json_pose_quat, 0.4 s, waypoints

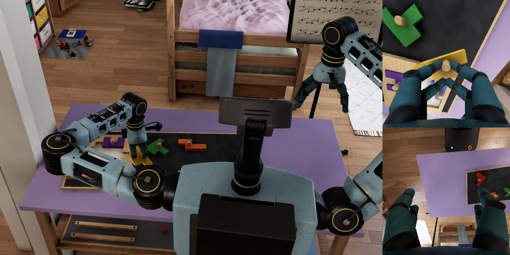R 384 -199 1174, 0 0 -100, 0 100 0, 112, tips 19 -66 131, 19 66 131, -19 66 131, -19 -66 131. L 415 371 853, 0 0 -100, -92 -40 0, 10, tips 18 13 130, 19 -13 131, -19 -6 128, -19 5 128. Base. Camera -613 41 1860, 76 10 -64, 15 -99 1
{"right": {"position": [0.384, -0.199, 1.174], "rotation": [0.001, 0.000, -1.000, 0.001], "gripper": 0.112, "thumb": [0.019, -0.066, 0.131], "index": [0.019, 0.066, 0.131], "middle": [-0.019, 0.066, 0.131], "ring": [-0.019, -0.066, 0.131]}, "left": {"position": [0.415, 0.371, 0.853], "rotation": [0.002, 0.837, -0.548, 0.001], "gripper": 0.010, "thumb": [0.018, 0.013, 0.130], "index": [0.019, -0.013, 0.131], "middle": [-0.019, -0.006, 0.128], "ring": [-0.019, 0.005, 0.128]}, "base": [0.000, 0.000, 0.000]}

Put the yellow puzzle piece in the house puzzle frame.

{"right": {"position": [0.383, -0.199, 1.174]}, "left": {"position": [0.431, 0.433, 0.854], "rotation": [-0.002, 0.505, -0.863, -0.001], "gripper": 0.000, "thumb": [0.018, 0.000, 0.125], "index": [0.019, 0.007, 0.121], "middle": [-0.019, 0.006, 0.122], "ring": [-0.019, -0.006, 0.121]}}
